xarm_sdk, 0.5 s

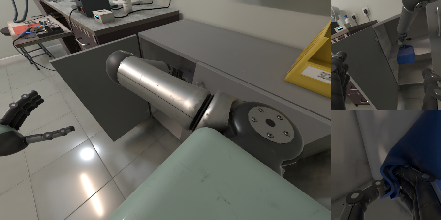R 562 -651 502, 23 -75 -62, 1 64 -77, 0, tips 0 1 141, 23 16 147, 0 18 149, -23 15 147. L 527 51 727, 22 -97 -8, -89 -16 -43, 126, tips 0 76 145, 23 -74 147, 0 -74 147, -23 -74 147. Camera 109 -53 1031, 45 -44 -78, -69 -72 0
right.set_servo_cartesian([562.1, -650.9, 501.5, -128.9, 8.6, -170.1])
right.set_gripper_position(0)
right.move_thumb(0.0, 1.5, 141.3)
right.move_index(23.0, 16.0, 147.3)
right.move_middle(0.0, 18.5, 149.3)
right.move_ring(-23.0, 14.6, 146.9)
left.set_servo_cartesian([527.1, 50.8, 726.8, -101.0, -64.1, -157.5])
left.set_gripper_position(850)
left.move_thumb(0.0, 75.8, 144.9)
left.move_index(23.0, -74.1, 146.5)
left.move_middle(0.0, -74.1, 146.5)
left.move_ring(-23.0, -74.1, 146.5)

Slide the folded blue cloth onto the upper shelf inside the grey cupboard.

right.set_servo_cartesian([593.0, -712.9, 497.7, -121.3, 4.6, -168.2])
right.set_gripper_position(1)
right.move_thumb(0.0, 17.6, 130.5)
right.move_index(23.0, 14.8, 147.0)
right.move_middle(0.0, -4.2, 140.2)
left.set_servo_cartesian([527.1, 50.6, 726.8, -100.9, -64.1, -157.6])
